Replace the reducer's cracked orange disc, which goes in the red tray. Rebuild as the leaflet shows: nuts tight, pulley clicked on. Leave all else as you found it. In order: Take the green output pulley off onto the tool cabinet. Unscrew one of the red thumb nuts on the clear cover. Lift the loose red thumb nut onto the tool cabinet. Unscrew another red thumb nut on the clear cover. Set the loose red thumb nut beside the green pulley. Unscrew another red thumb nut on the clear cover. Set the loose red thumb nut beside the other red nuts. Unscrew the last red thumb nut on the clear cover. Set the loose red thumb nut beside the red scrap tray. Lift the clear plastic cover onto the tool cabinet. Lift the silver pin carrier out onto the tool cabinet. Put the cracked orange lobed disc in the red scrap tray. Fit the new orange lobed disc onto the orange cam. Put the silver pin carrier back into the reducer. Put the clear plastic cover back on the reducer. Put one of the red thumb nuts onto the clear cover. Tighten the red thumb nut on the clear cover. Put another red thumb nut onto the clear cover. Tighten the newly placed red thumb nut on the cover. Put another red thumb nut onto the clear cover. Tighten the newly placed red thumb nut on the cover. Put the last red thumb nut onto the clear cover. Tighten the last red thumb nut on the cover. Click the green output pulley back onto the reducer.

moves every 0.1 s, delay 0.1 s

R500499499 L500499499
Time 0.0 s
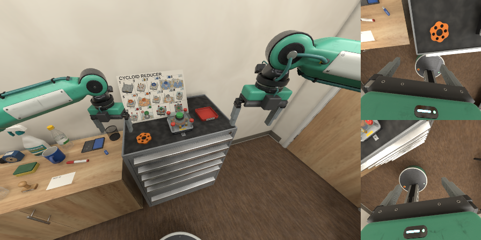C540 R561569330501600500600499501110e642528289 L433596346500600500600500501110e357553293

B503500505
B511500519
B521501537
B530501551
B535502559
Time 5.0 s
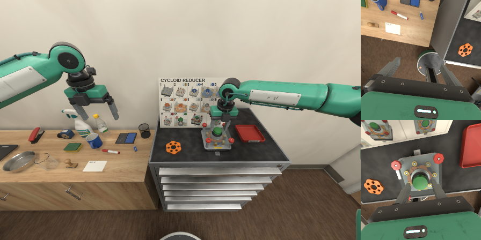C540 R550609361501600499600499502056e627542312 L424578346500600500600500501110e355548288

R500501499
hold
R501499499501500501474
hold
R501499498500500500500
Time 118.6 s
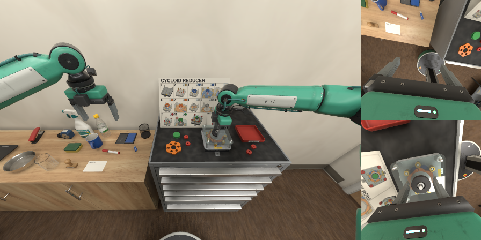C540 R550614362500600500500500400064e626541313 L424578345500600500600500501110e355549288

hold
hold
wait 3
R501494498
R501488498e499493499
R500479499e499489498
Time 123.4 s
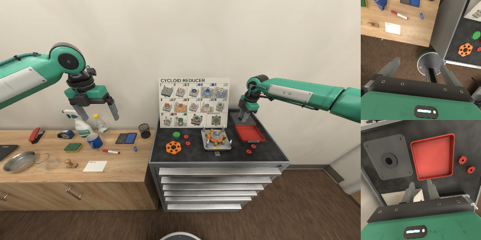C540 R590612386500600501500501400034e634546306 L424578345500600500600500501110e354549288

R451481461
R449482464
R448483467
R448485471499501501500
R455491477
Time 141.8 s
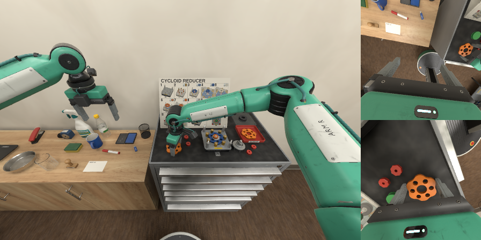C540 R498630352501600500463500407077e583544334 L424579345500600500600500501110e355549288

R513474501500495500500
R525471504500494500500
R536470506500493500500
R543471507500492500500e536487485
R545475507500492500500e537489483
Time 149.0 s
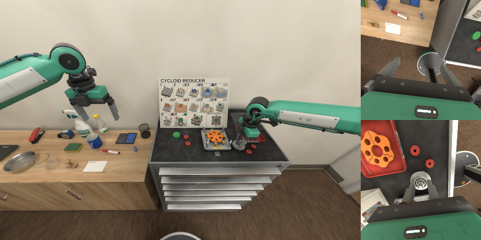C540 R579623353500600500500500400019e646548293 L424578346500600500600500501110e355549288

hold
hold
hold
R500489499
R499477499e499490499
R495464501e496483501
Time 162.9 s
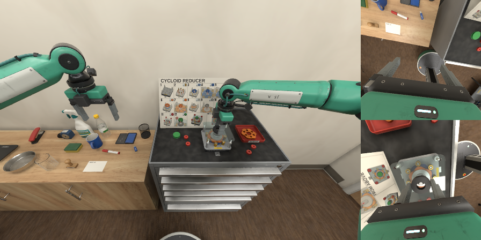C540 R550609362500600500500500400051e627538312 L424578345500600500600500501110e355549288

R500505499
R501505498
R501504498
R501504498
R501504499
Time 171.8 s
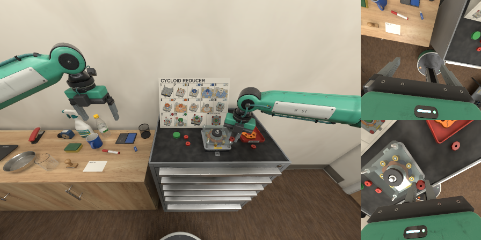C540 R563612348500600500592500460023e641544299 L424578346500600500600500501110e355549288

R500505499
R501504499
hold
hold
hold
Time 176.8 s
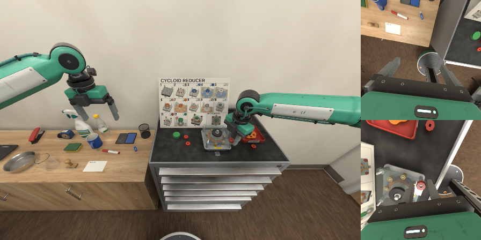C540 R564614348500600500564500423036e640543299 L424578346500600500600500501110e355549288

R500500499500441500500
R500499499500441500500e499502502
R500499499501441500500
R500499499501441500500
R500499499501444500500e498501502
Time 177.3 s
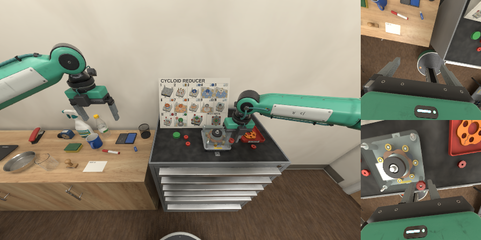C540 R563614348500600500597500525036e641546299 L424579346500600500600500501110e355549288

R501499499500460500500
R500499499500478500476
R500500498500491500500
hold
hold
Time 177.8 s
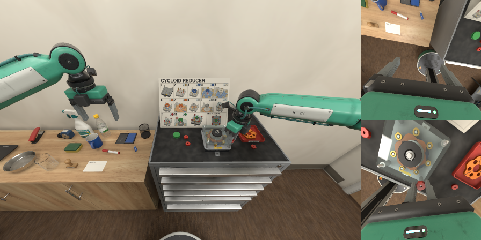C540 R563614348500600500579500561023e641545299 L424578346500600500600500501110e355549288

R501499499500504500500
R501499499500525500500
R501499499500547499500
R501499499500557500500e497496502
R500499499499559500500
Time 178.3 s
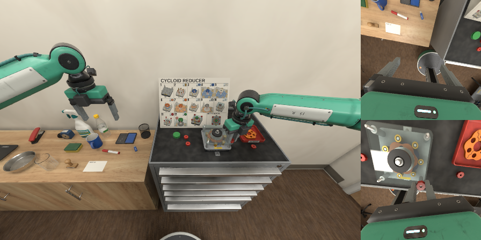C540 R564614348500600500600500507023e641545299 L424578346500600500600500501110e355549288

R500499498499560500500
R500499499500560500500e499497501
R500499499500559500500
R500499499499559500500e499496501
R500499499499559500500
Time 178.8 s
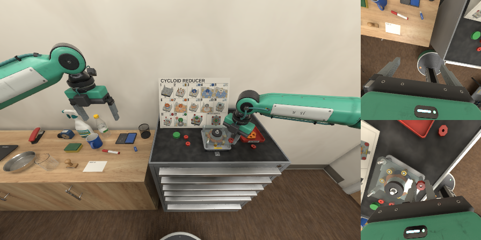C540 R564614348500600500549500413023e640543299 L424578346500600500600500501110e355549288

R500500499499559500500e499496501
R500499499500559500500
R500499499499559500500e497495502
R500499499499560500500
R500499499500560500500
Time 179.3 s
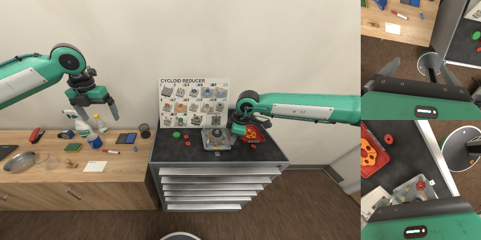C540 R564614348500600500443500418023e640541299 L424579346500600500600500501110e355549288

R500499500500559500500e497496502
R500499500500559500500
R500499500500559500500
R500499500500559500500e498495501
R500499500500559500500
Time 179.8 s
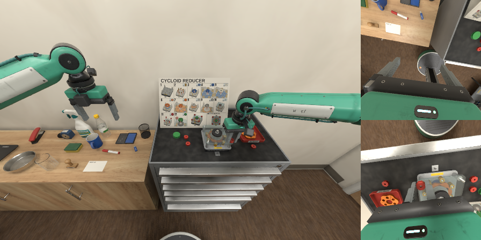C540 R563614348501600500401501516023e639539299 L424578346500600500600500501110e355549288

R500499500500559501500e498495501
R501499500500559501500
R501500500500560500500e498495501
R501500500499560500500
R501500500499556500500e498495501
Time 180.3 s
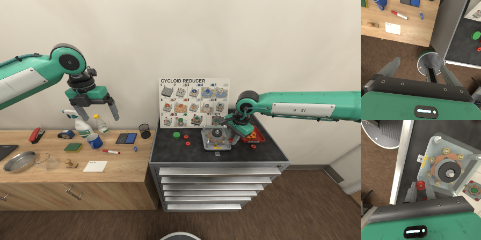C540 R563614348500600500472500596023e639537299 L424579346500600500600500501110e355549288

R501500499500540500500
R501499499500522500513
R501499499500509500500
hold
hold
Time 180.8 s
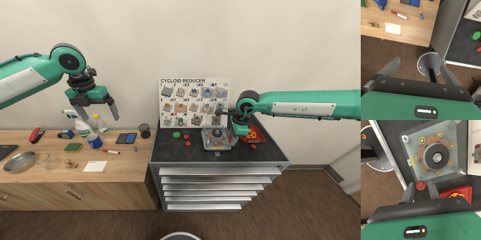C540 R564614348500600500512500599036e638535299 L424578346500600500600500501110e355549288

R500500499500500500500
hold
hold
hold
R500499499500475500500
R500499499500450500500e501503501
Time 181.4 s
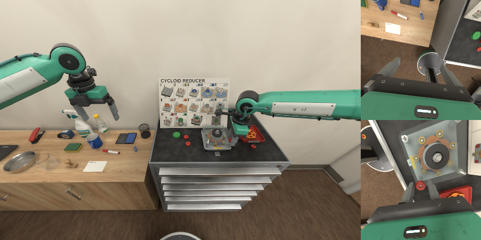C540 R563614348500600500498500600036e638536299 L424578346500600500600500501110e355549288

R501499499501442500500
R501499499501441500500
R500499498500440500500e500504502
R500499498500441500500
R500499499501441500500
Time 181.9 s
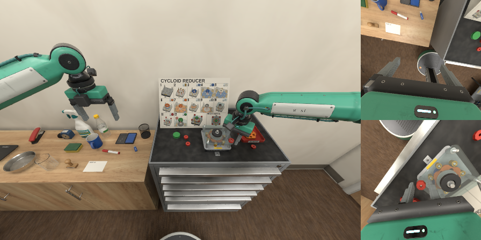C540 R564614348500600500409500542036e639538299 L424579346500600500600500501110e355549288

R500500499501441500500e500504501
R500500499501441500500
R500499499501441500500
R500499499500441500500e500503502
R500499499500441500500
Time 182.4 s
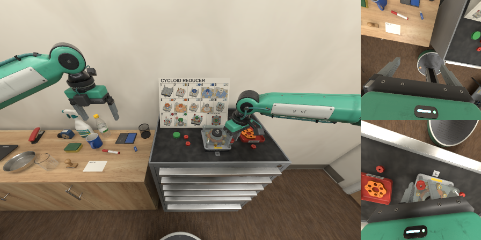C540 R563614348500600500423500436036e640541299 L424578346500600500600500501110e355549288

R500499499501441500500
R501500499501440500500e501503500
R501499499500440500500
R500499499500441500500
R500499499500441500500e499503502
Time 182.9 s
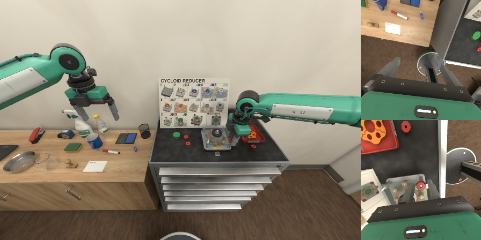C540 R564614348500600500525500403036e640543299 L424579346500600500600500501110e355549288

R500499499501441500500
R500499499501441500500
R500500498500441500500e499503502
R500499499500441500500
R500499499501441500500e498501502
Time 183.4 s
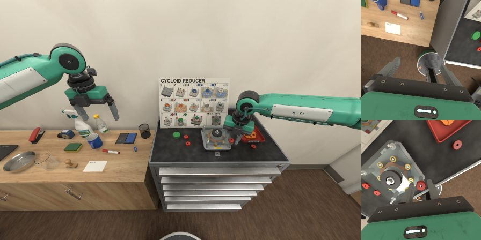C540 R563614348500600500598500480036e640545299 L424578346500600500600500501110e355549288

R500499499501441500500
R500499499500444500500
R501500499500460500500
R501500499500478500476
R500499499501491500500
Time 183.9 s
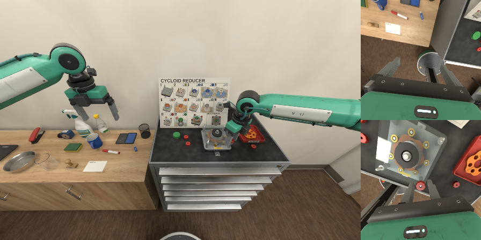C540 R564614348500600500580500560036e641546299 L424578346500600500600500501110e355549288

hold
R500499498500500500500
hold
R500499499
R500499499500504500500e499496501
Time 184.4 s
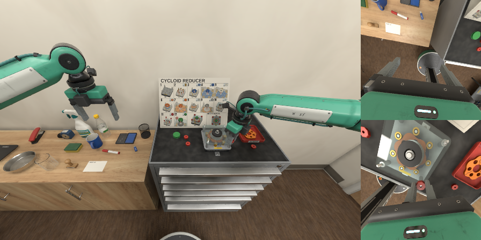C540 R564614348500600500579500561023e641546299 L424578346500600500600500501110e355549288

R500499499500525500500e497495502
R500499499500547500500
R500499499499557500500
R500499499499559500500e498497502
R500499499499559500500
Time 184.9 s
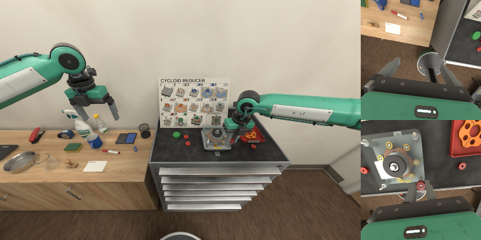C540 R563614348500600500599500485023e640544299 L424578346500600500600500501110e355549288

R500499499500559500500e497495502
R500499499500560500500
R500499499499560500500
R500499499499559500500e499496501
R500499499500559500500
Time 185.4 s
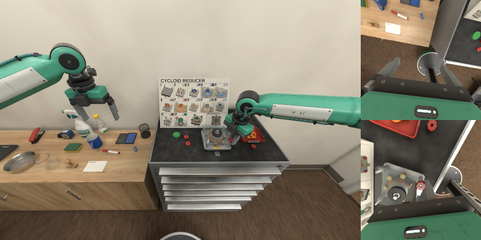C540 R563614348500600500529500404023e640543299 L424578346500600500600500501110e355549288

R501499499500559500500
R501499499499559500500e497496502
R500499499499560500500
R500499499500560500500
R500499499500559501500e498496501
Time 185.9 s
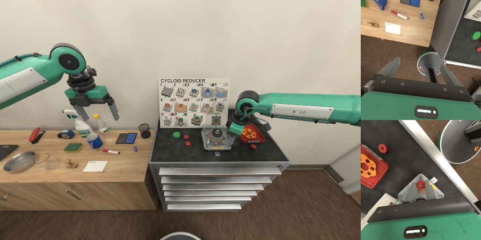C540 R563614348501600500426501433023e640541299 L424578346500600500600500501110e355549288

R500499499500559501500
R500499499499559500500
R500499499499559500500e497496502
R500499499500559500500
R500499499500559500500e498495501
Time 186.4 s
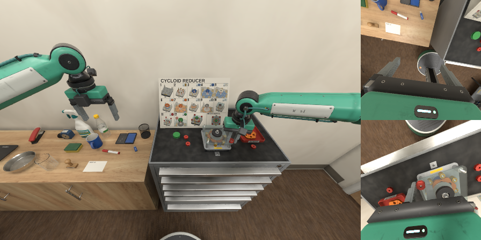C540 R563614348500600500407500537023e639539299 L424578346500600500600500501110e355549288

R500499499500559500500
R500499499500559500500e497496502
R500499499500560501500
R500499499500557501500e497494501
R500499499500540500500
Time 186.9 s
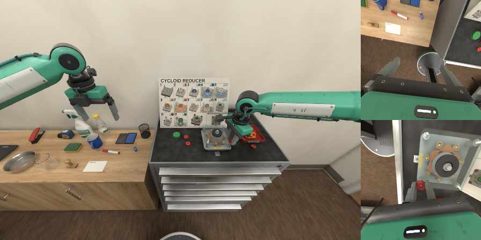C540 R563615348500600500492500600023e638536299 L424579346500600500600500501110e355549288

R500499499500522500513
R500499499500509500500
hold
hold
R501499499500500500500
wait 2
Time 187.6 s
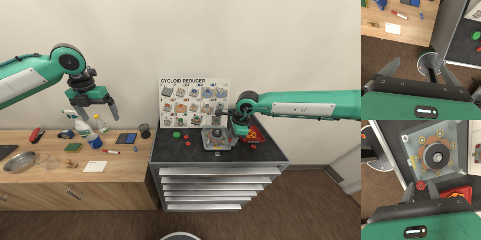C540 R564615348500600500512500599036e638535299 L424579346500600500600500501110e355549288

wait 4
R501500499
hold
hold
hold
R500499498500475500500
R500499498500450500500
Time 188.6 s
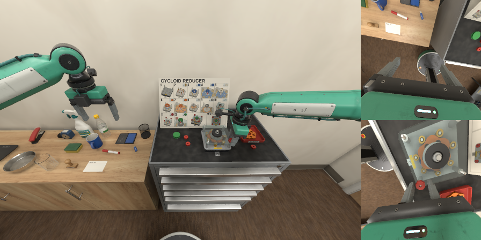C540 R564615348500600500497500600036e638536299 L424579346500600500600500501110e355549288

R500499499500442500500e501504501
R500499499500441500500
R500499499501441500500e500504501
R500500499501441500500
R500499499501441500500e499503502
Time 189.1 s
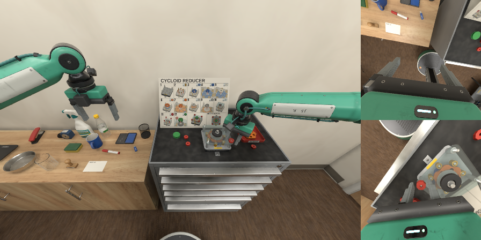C540 R564614348500600500409500542036e639538299 L424578346500600500600500501110e355549288

R500499499500441500500
R500499499500441500500
R501500499501440500500e500505501
R501499499501440500500
R500499499500441500500
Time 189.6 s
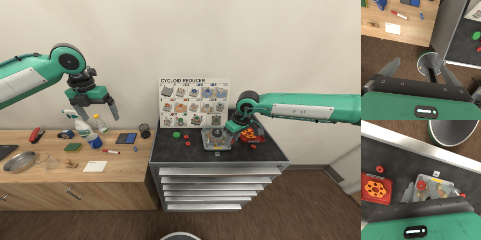C540 R564614348501600500423501436036e640541299 L424578346500600500600500501110e355549288

R500499499500441500500e499502502
R500500499500441500500
R500499499501441500500
R500499499500441501500e500503501
R501499498500441500500
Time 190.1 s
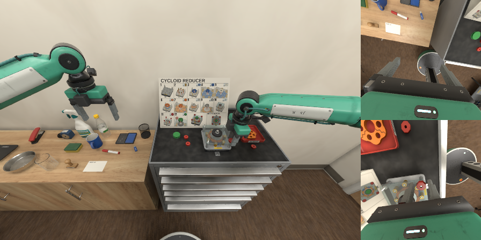C540 R564614348500600500525500403036e640543299 L424578346500600500600500501110e355549288

R500499498501441500500
R500500499501441500500e500504501
R500500499500443500500
R500499499500455500500
R500499499500469500500
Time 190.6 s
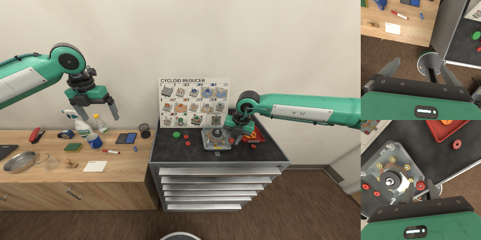C540 R564614348500600500596500471036e641545299 L424578346500600500600500501110e355549288

R500499499500483500500
R500499499500493500476
Re499497501
hold
hold
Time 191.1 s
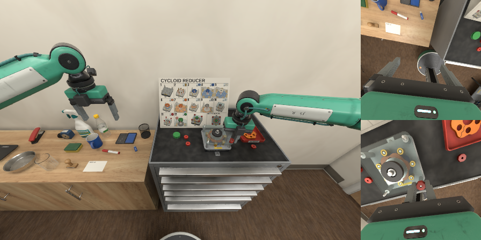C540 R564614348500600500599500488023e641544299 L424578346500600500600500501110e355549288

R501499499500504500500
R501500499500524500500
R501500499500546500500
R501500499500556500500e497496502
R501500499499557500500
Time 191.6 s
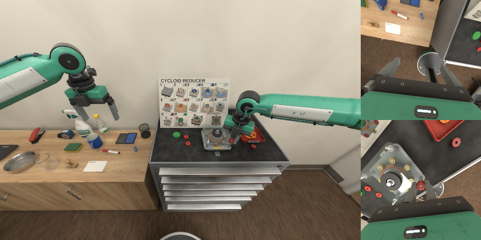C540 R564614348500600500583500444023e641545299 L424578346500600500600500501110e355549288

R501500499499557500500
R501500499499558500500e497496502
R501500499499558500500
R501500499499558500500
R501500499499557500500e496496503
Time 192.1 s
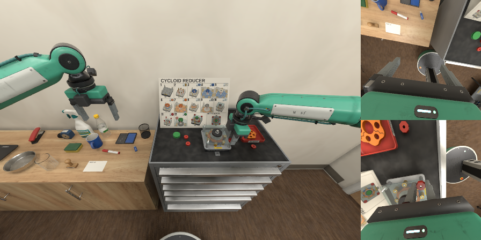C540 R564614348500600500478500402023e640542299 L424578346500600500600500501110e355549288

R501500499499557500500
R501500499499558500500
R501500499499558500500e497495502
R501500499499557500500
R501500499499557500500
